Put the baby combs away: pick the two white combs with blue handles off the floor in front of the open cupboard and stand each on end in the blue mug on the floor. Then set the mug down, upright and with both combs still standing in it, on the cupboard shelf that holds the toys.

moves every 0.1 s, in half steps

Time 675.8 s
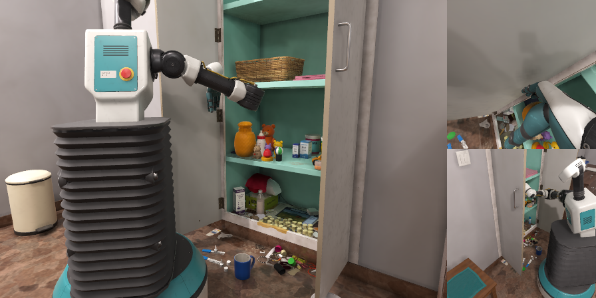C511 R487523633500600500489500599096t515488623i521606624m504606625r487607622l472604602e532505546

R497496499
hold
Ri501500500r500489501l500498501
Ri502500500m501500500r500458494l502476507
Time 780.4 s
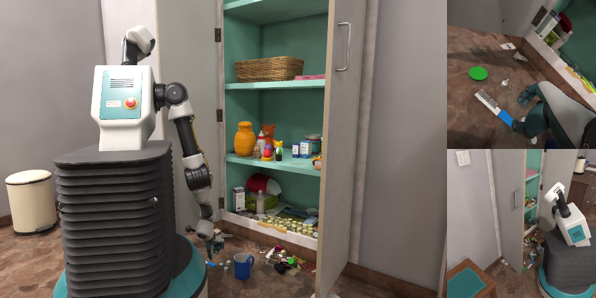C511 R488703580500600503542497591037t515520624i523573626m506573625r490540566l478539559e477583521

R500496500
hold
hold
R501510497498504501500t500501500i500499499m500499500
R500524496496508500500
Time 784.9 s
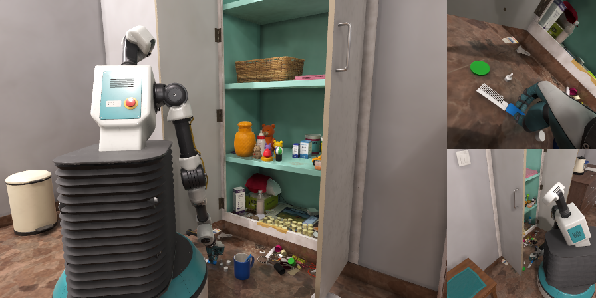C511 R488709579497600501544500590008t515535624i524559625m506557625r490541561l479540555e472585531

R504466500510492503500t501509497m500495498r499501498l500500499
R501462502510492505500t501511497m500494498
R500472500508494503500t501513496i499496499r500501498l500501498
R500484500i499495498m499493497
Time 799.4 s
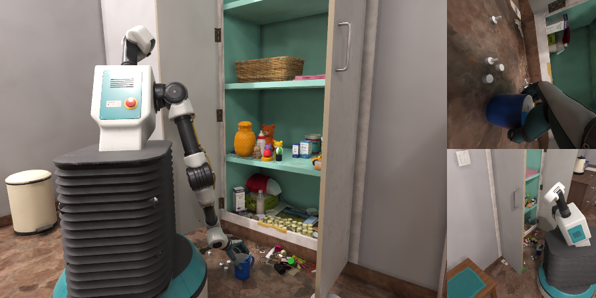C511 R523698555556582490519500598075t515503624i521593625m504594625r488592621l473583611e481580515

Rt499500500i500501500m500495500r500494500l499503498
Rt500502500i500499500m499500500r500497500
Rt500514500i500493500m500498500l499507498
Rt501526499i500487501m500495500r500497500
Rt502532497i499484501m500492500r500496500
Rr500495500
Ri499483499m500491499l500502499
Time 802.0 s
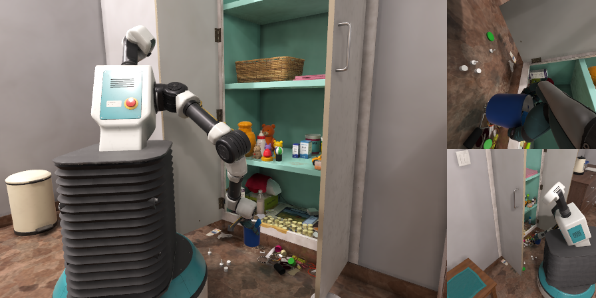C511 R536657561549581532447499584071t516505624i521592625m504591625r487587621l473584611e514544494

R533422513500462496500
R523428515499462498500
R510438513496462501500t498530496
R499450509497468503500
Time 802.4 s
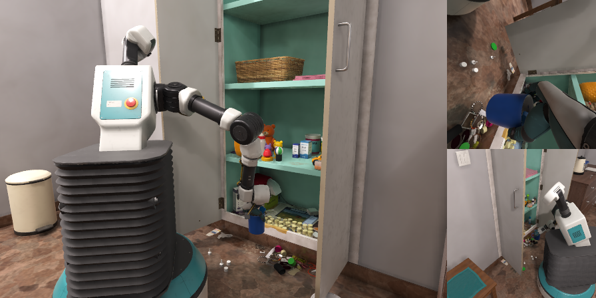C511 R541644564540581543426501568071t516505624i521592625m504591625r487587621l473584610e526530500

R495468504497480503500
R496482501
R498490501500498500500
hold
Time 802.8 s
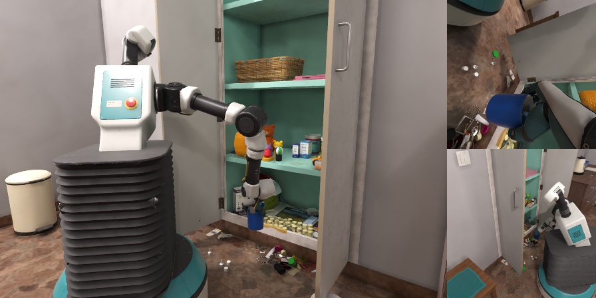C511 R541641565534583545420500561071t515505624i521592625m504591625r487587621l473585610e529525504

R500494500502500499500
hold
hold
R497492499
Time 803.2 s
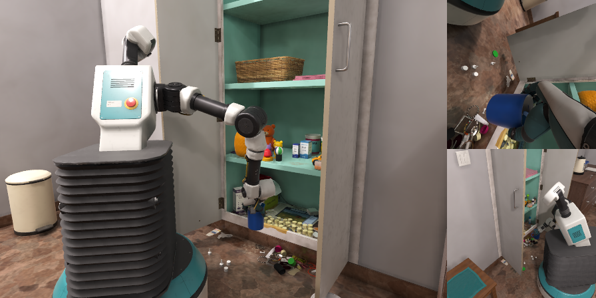C511 R541641565535582545420500560071t515505624i521592625m504591625r487587621l473585610e529526503

hold
R497490499
R498482501e499494496
R497468503502500499500e495486487
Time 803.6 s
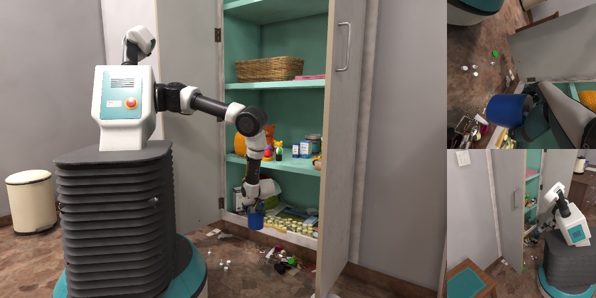C511 R541640565535582545420500561071t515505624i521592625m504591625r487587621l473585610e529525504

R498452505e490478474
R497440503502500499500e492466473
R498430501e499450481
R497434499e498454479
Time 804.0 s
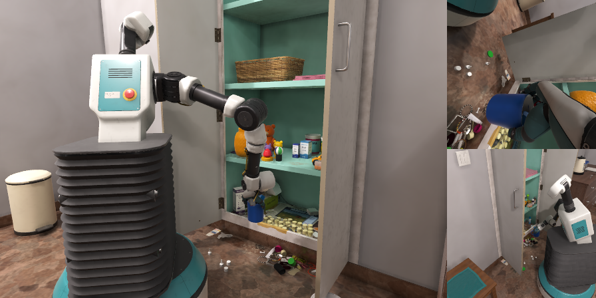C511 R541630567535581546420499561071t515505624i521592625m504591625r487587621l473585610e528518500

R497438499e493460477
R497444499e486474471
R497444499e485472472
R497446497e483476472
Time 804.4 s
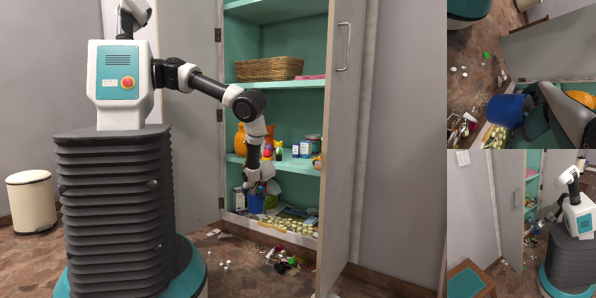C511 R541620567535582546420500561071t515505624i521592625m504591625r487587621l473585610e526510495

R499448496e484476476
R499448496e486474480
R499448496e487472484
R498448494e490470485
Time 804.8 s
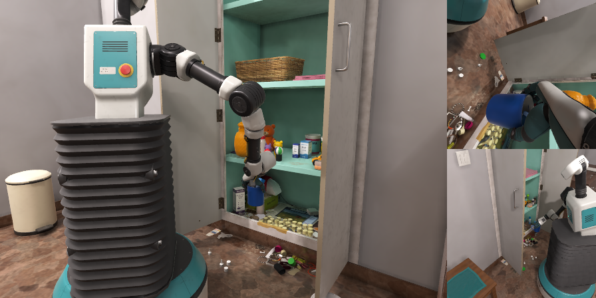C511 R541611567535581546420500560071t515505624i521592625m504591625r487587621l473586610e524505490

R498454494498500501500e488474485
R498464494e480488488
R498480494e481500495
R498490494
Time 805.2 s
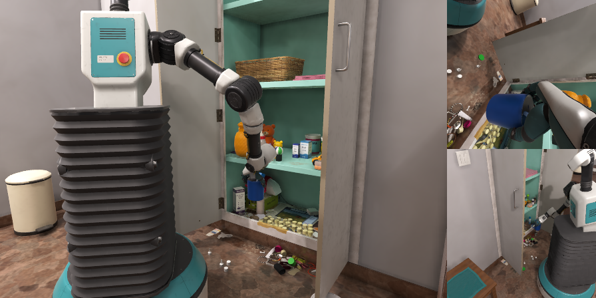C511 R540604566535582546420500560071t515505624i521592625m504591625r487587621l473586610e520502488

hold
hold
hold
hold
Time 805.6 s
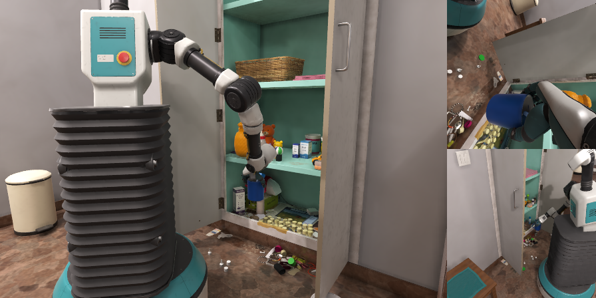C511 R541605565534582545420500560071t515505624i521592625m504591625r487587621l473586610e520502488

R517478510500496500500
R537462522503492501500
R549450532503490503500
R550446534503490503500
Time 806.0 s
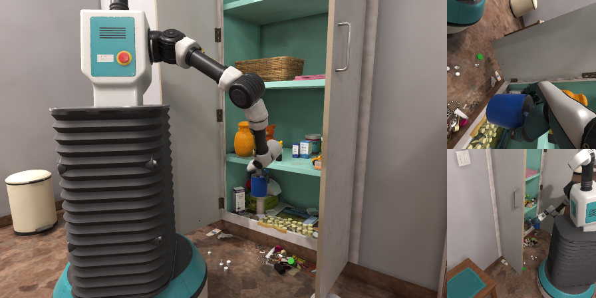C511 R546600569532582548418499557071t515505624i521592625m504591625r487587621l473586610e525498492

R550438538503490503500
R551434542503490503500
R554430545503490503500
R558428548503490501500
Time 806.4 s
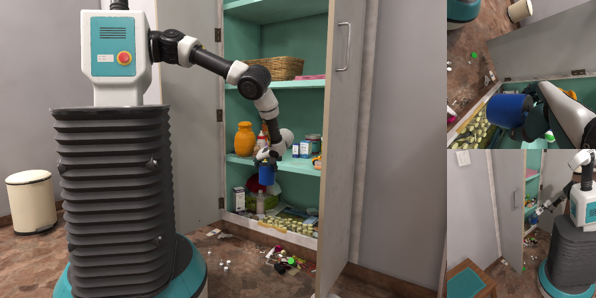C511 R557588577526582551414495551071t515505624i521592625m504591625r487587621l473586610e532491501

R559424552501494502500
R560424554
R563424555500504500500
R565428556499510498500
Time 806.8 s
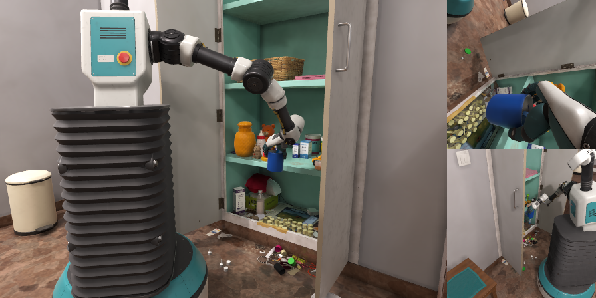C511 R569575588524582552413495549071t515505624i521592625m504591625r487587621l473586610e536486511

R562440559499518498500
R558454561497528499500
R551472557497534499500
R545484553497538499500
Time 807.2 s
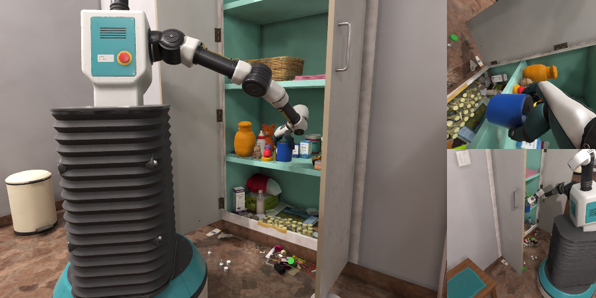C511 R582567600533583545422496563071t515505624i521592625m504591625r487587621l473586610e535490519

R539496549497540499500
R535502544497540499500
R531506540497540499500
R532506537497540497500
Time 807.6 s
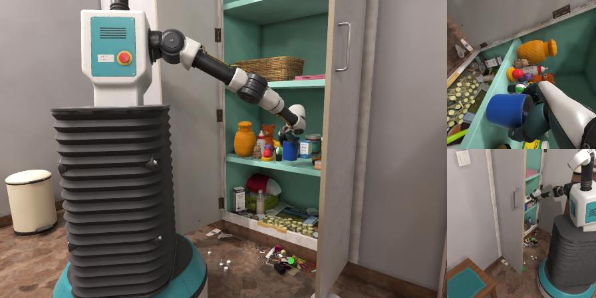C511 R591569609544584533442498582071t515505624i521592625m504591625r487587621l473586610e531497527

R528508534497540497500
R526506533499540496500
R521506532500538496500
R520504533500538496500
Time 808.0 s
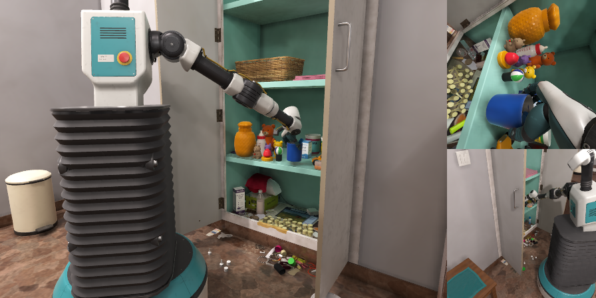C511 R597572616552583518467501594071t515505624i521592625m504591625r487587621l473586610e527502537

R512502532501534497500
R507498528501528497500
R502496516501516497500
hold
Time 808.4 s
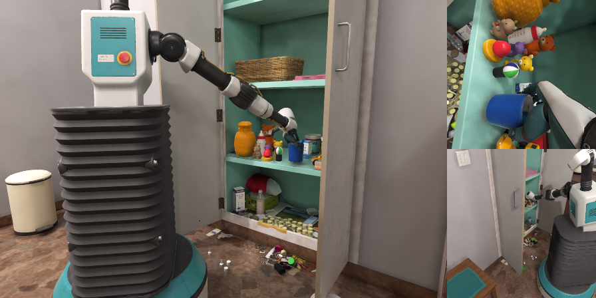C511 R600573622556583508485501599071t515505624i521592625m504591625r487587621l473586610e524503546

R497492497502502499500t501530496i498482500m501491499r501495500
hold
hold
hold
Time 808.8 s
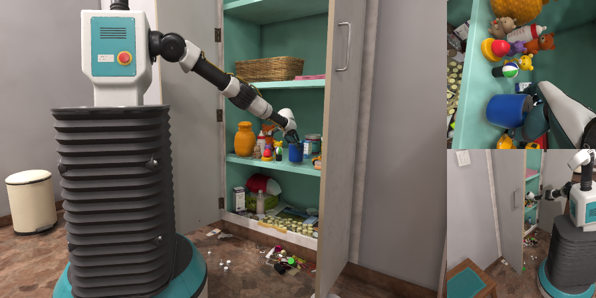C511 R600573622556583508486500599071t516505624i520592625m504591625r488587621l473586610e524503547

hold
R495498498
R495504498
R494506496
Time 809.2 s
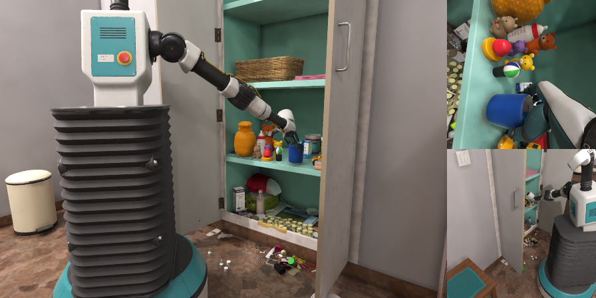C511 R600575622556582508486500599071t516505624i520591625m504591625r488587621l473586610e523503549

R494504496
R494502496
R492500497
Rt499530496i500483500m500491500
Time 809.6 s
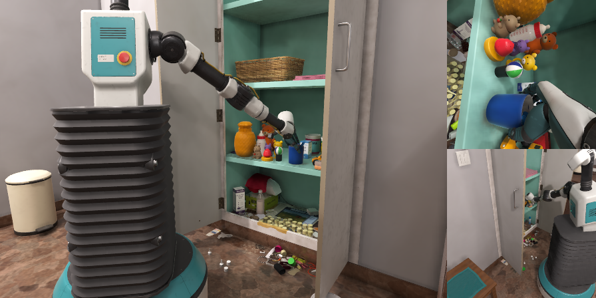C511 R600577622556582508486500599071t515505624i520591625m504591625r488587621l473586610e521503552

hold
R494494496
hold
hold
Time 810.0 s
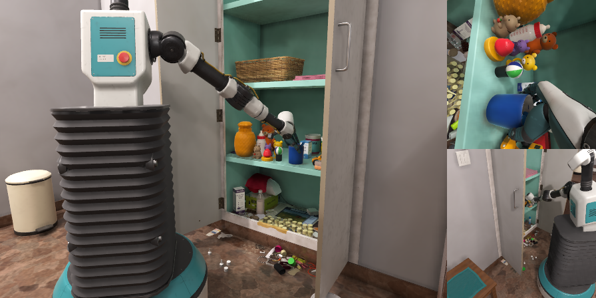C511 R600577622556582508486500599071t515505624i521591625m504591625r488587621l473586610e521503553

hold
R494496496t500516500i500491501m500496500r500498500l500501500
Rt501500500i500500501m500499500r500499500l500501500
Rt500498500i500502500m500502500r500502500l500502499
Rt500497500i500504500m500504500r500505500l500503499
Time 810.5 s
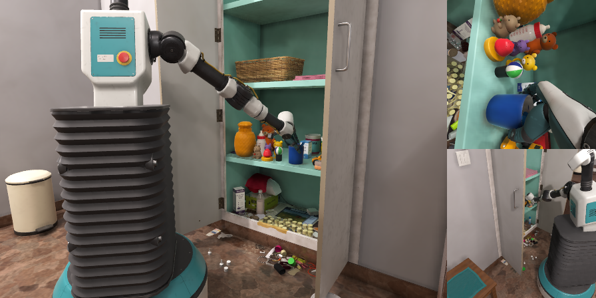C511 R600577622556582508486500599074t515503624i521592626m504592625r488587621l473587610e520503554

Rt500489500i500510500m500511500r500510500l500508497
Rt500484498i500512499m500514500r500518500l499514495
Rt500488498m500510500l500511495
Rt500495499r500507500
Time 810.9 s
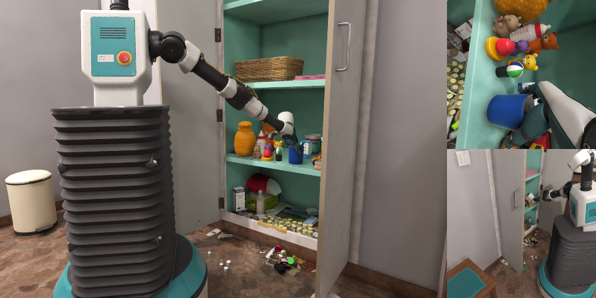C511 R600577622556583508486500599096t515490623i521605625m504605626r488603622l473595607e520503554

Rr500502500l499507497
Rt500501500
R493482494499502503500l498506497
R491464493501504508500l499504498
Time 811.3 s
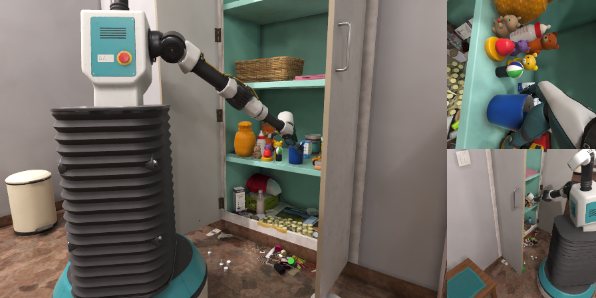C511 R600577622556583507486501599096t515488623i521604625m504607626r487607622l472601604e521503552

R484446491501502513500
R472436494498494512500
R464436497494482507500l500501499
R465438499492470501500
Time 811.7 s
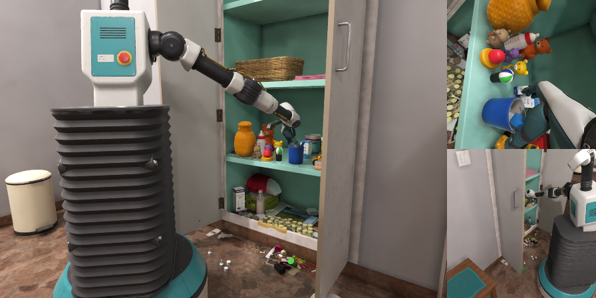C511 R596567621550586508482501598096t515488623i521604625m504607626r487607622l472604603e529498538

R470444495493462498500
R475454491493458498500
R476466482494458500500
R475474475494460502500
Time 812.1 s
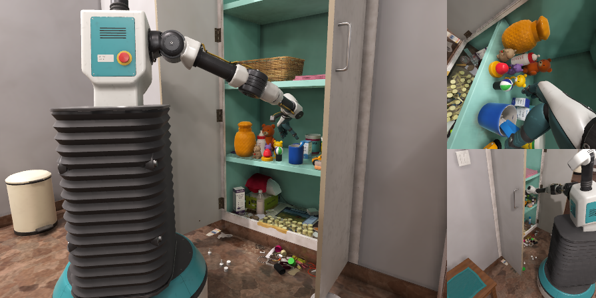C511 R591558620547586517456507590096t515488623i521604625m504607626r487607622l473601604e534491533

R472482468493460505500
R473486463495460509500
R473488459497460510500
R472486455501460513500
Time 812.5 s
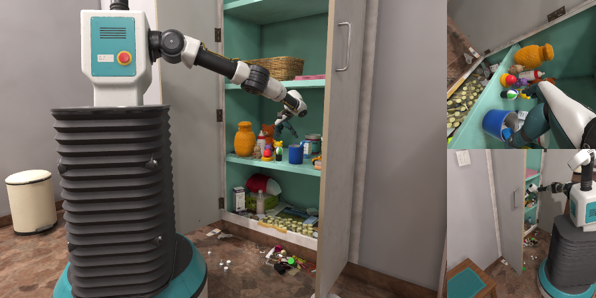C511 R585556615537589526433507574096t515488623i521604625m504607626r487607622l473601604e535488531

R471482453503462512500
R471478453507462512500
R476480462508470510500
R485486478505484507500
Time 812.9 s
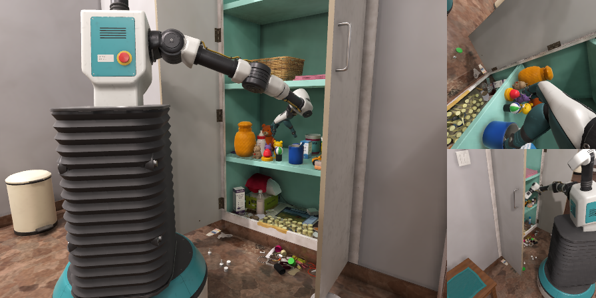C511 R581554608524590536418499557096t515488623i521604625m504607626r487607622l473601604e536487530

hold
hold
hold
hold
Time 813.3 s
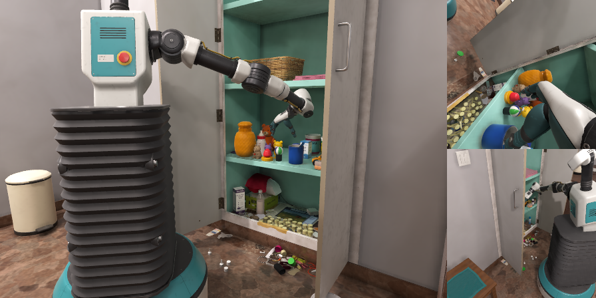C511 R580553607520590538415497553096t515488623i521604625m504607626r487607622l473601604e536487530

hold
hold
hold
hold
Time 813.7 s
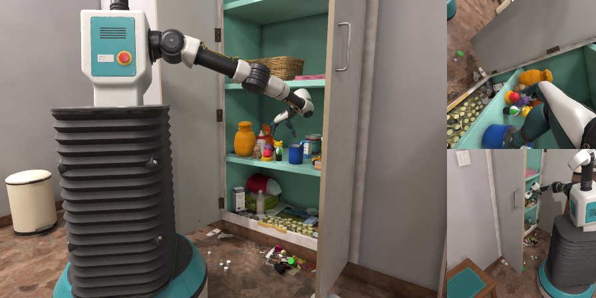C511 R580554607520590537415497553096t515488623i521604625m504607626r487607622l473601604e536487530

hold
hold
hold
hold
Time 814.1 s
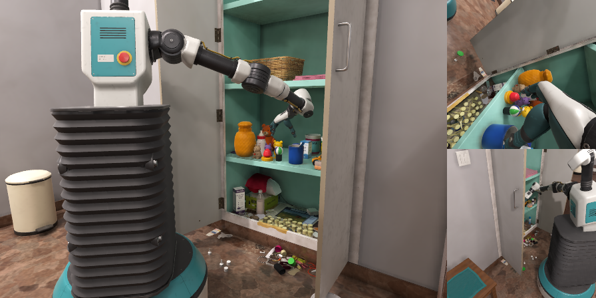C511 R580554607520590537415497553096t515488623i521604625m504607626r487607622l473601604e536487530

done
